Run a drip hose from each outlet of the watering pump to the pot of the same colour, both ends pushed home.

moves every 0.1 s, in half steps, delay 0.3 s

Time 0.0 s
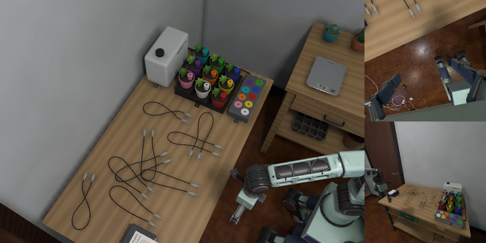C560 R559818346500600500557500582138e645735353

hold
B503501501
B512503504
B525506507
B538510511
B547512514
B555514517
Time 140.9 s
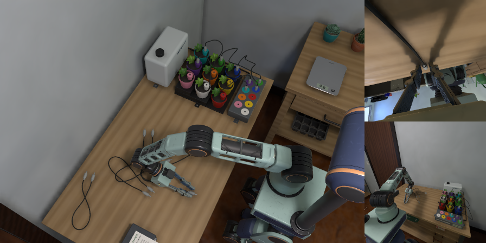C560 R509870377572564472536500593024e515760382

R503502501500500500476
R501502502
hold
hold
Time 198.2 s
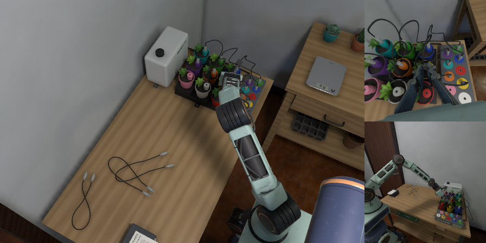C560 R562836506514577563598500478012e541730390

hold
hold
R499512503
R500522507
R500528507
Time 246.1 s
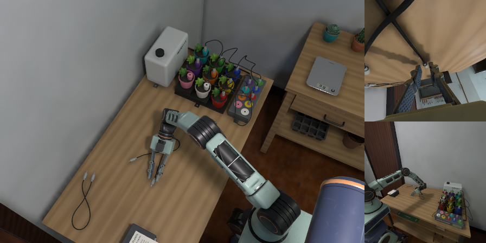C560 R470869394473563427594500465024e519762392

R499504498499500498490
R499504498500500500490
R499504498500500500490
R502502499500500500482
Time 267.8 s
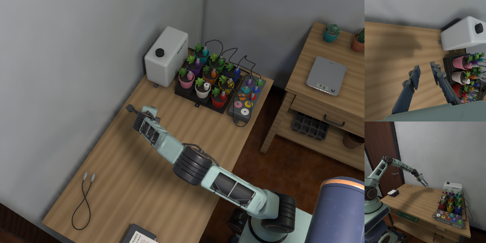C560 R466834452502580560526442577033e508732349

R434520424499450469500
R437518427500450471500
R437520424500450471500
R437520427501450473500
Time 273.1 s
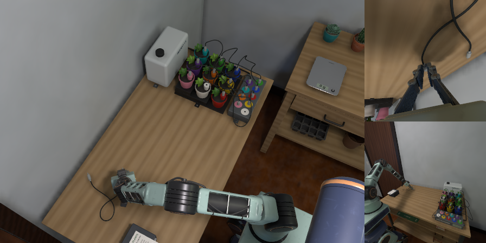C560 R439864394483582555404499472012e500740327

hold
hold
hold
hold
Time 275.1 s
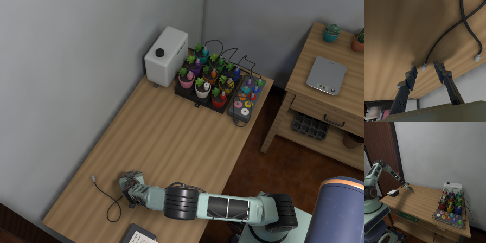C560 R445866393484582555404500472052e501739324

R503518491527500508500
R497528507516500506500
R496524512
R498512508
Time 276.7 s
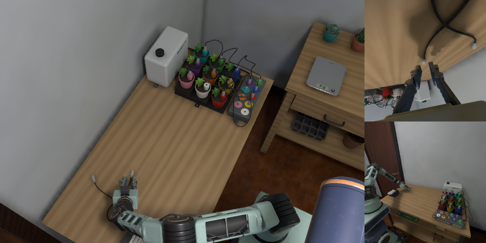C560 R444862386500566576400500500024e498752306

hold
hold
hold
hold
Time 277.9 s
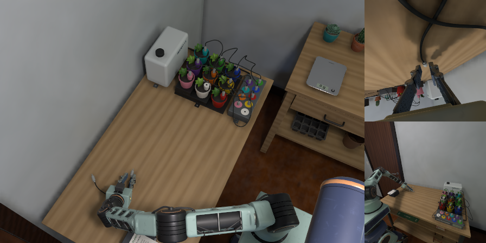C560 R443867392515563576402500519024e493763314

R502506506
hold
R501504502500500500476
hold
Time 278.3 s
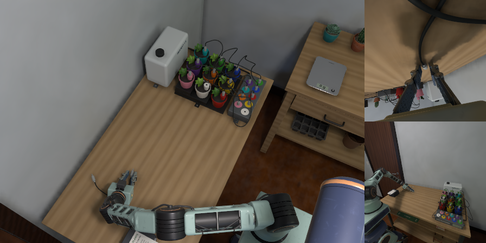C560 R444870395515563576402500519024e492766316

hold
R498504501
hold
hold
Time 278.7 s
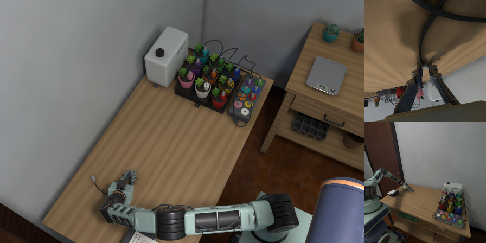C560 R444870396515563576402500520014e492766316

hold
hold
hold
hold
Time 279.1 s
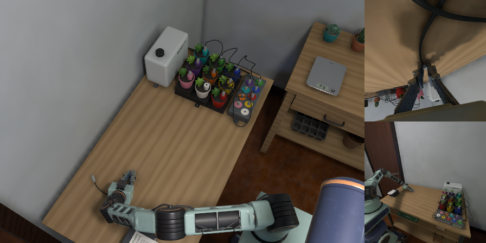C560 R444870396515563576402500520012e492766316

R508474504497500509500
R517444510493502519500e522422483
R543420524487500531500
R568416536482500538500
R589416546473502535500
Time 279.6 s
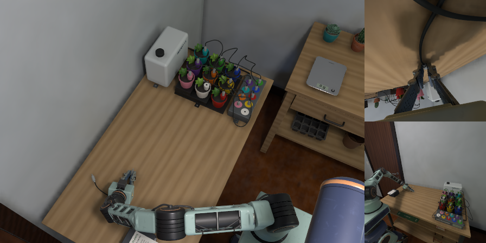C560 R444869396513564576402498519012e493763315

R597418551468504524500
R593426553467506515500
R583436548468508510500
R576440545468508507500
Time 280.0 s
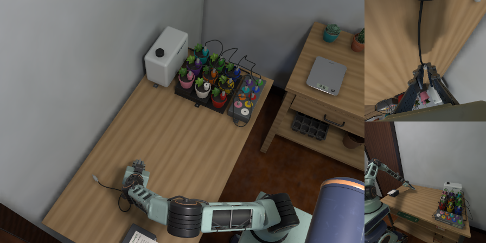C560 R458851403496575567405475521012e504735315

R571442544468510507500e612434606
R571442544470512508500
R572442543468512510500
R579440546467514512500
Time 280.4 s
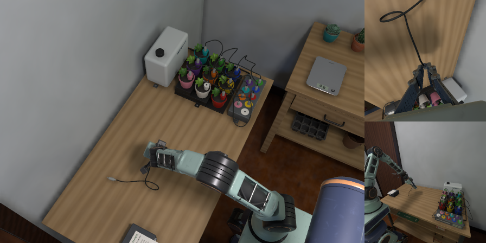C560 R476836413490587548410472532012e526710339

R583436548467516515500
R591434552466516518500
R597436555467516520500
R609448559469518518500
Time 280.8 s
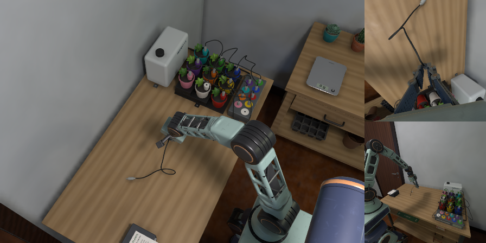C560 R490825421487594531415474545012e549701354

R619466560475518517500
R622506556482518517500
R623542550490518517500
R614572544493520519500
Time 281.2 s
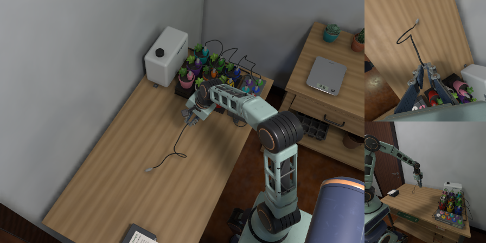C560 R514810433474596508426475563012e566699360

R607588541496522522500
R602588545490528524500e554548580
R602578555480536523500
R598564564471544524500
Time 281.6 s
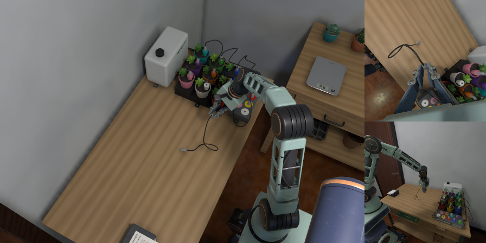C560 R536814443464593503438473573012e576703370

R595552566465552523500
R593544570466556521500
R584538571470556516500
R570538561478552510500
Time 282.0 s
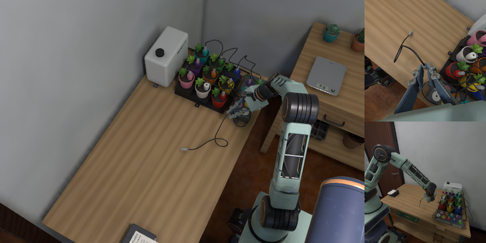C560 R558832454448585503462474589012e589716389

R556542547489542505500
R534544530494528502500
R513544513494516502500
R502530503
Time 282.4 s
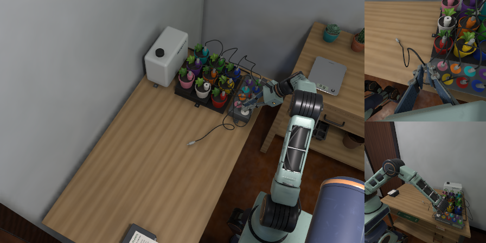C560 R579842470437577508508496600012e600733401

R500512500500502500500
hold
hold
hold
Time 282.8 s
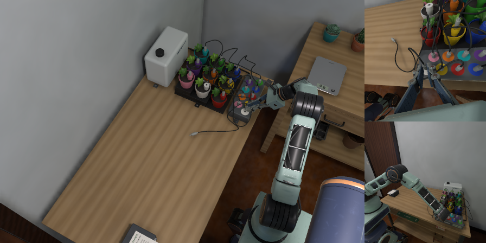C560 R584851474437577513522501598012e603739404

hold
hold
R499504498502500506500
R499510498502500511500
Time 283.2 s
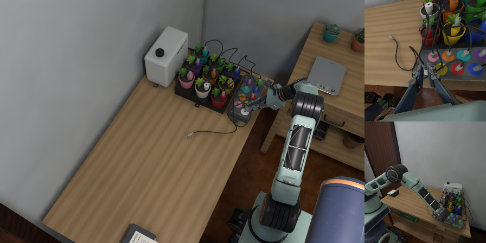C560 R584851474437577514522501598012e603739404

R501512497503500508500
R502510499502500503500
R500510500
R500514500
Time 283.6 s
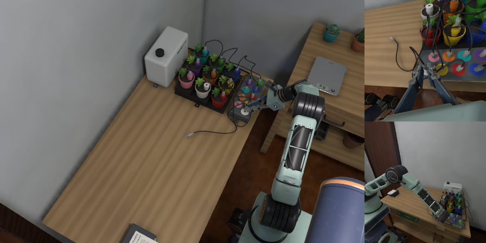C560 R584852474435574514522501598012e605741404

R500520500499500498500
R501526497497500495500
R502536496496500493500
R504544495496500493500
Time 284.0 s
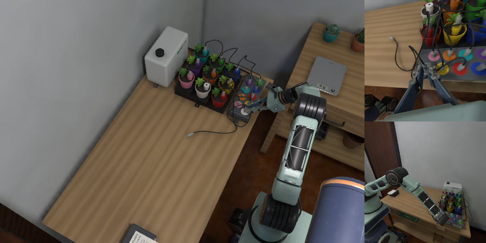C560 R584854473433573515522500598012e607743404

R504546495496500493500
R504542495
R503544493
R504538495
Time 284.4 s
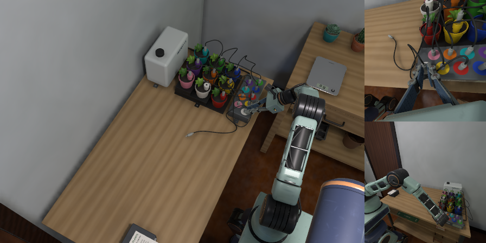C560 R584857474434573515522500598012e607745406

R502518496497500495500
R502498499500500500500
R502492499
hold
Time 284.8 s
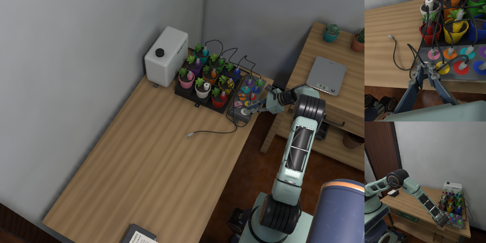C560 R584857474433573515522500598012e607745406

hold
R500496500500500500512
R500500500
hold
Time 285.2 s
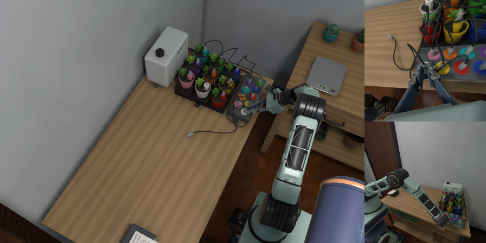C560 R584857474433573515522500598012e607744405

R503498501
R515478497497504502500
R530452494489508502500e496478491
R533420492476516504500
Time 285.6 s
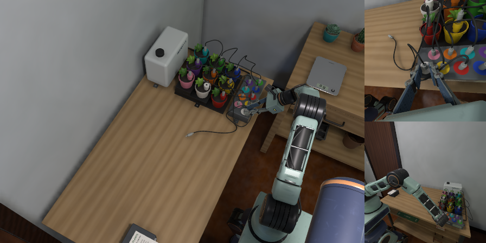C560 R584857473434573515522500598024e607744405

R526398492463526506500
R510394493453534505500
R494402494448538506500
R471422493446540505500
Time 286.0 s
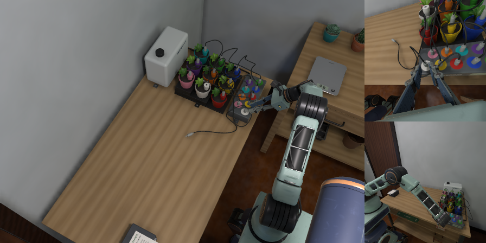C560 R589847472433573513528509596024e606740403

R456444488445540504500
R441466487445540504500
R430478485445540501500
R421494479447540500500
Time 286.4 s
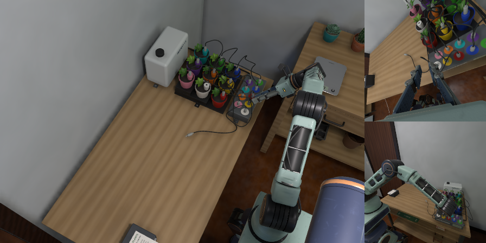C560 R588826471433574505551542575024e600731400

R414504476446540498500
R411514475445538496500
R412520477446538495500
R415528478448538494500
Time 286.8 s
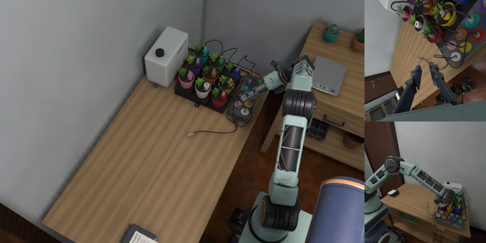C560 R573821467432573495568565534024e591729400

R418536478447538492500
R423546482447538490500
R431552484447538490500
R437564485446538488500
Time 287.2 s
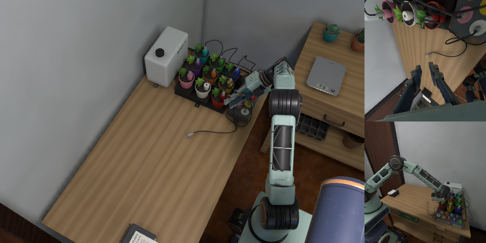C560 R554825462431571485573567486024e580730401

R445572486448538487500e460558527
R449580489449538486500e461566528
R451582487452534486500
R456578488458530487500
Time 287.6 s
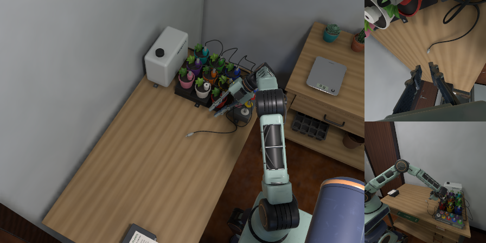C560 R539837459432569476567546442024e571738406

R464566490466524489500
R472552490474518491500
R477540491484512494500
R488522496
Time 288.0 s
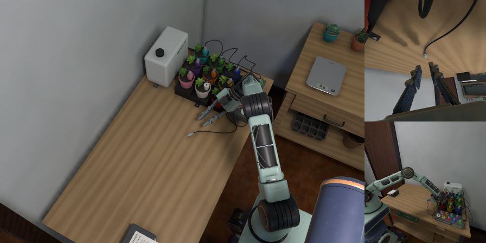C560 R528854457431565469552514416024e564752411

hold
R500498500
hold
R499500498
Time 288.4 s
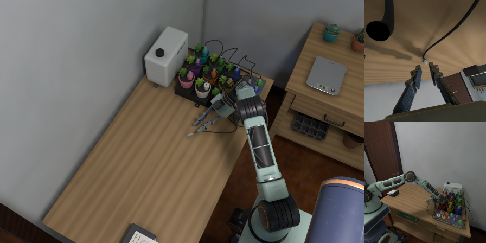C560 R523863455431564466544500410024e562760413

R491508497
R482516491
R475520488498500501500
R477520487
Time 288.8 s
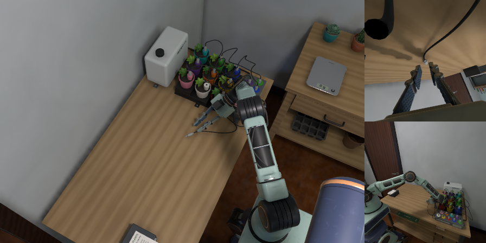C560 R523863455431564466544500410024e562759413

R481520489
R482518491
R483514492
R488510493
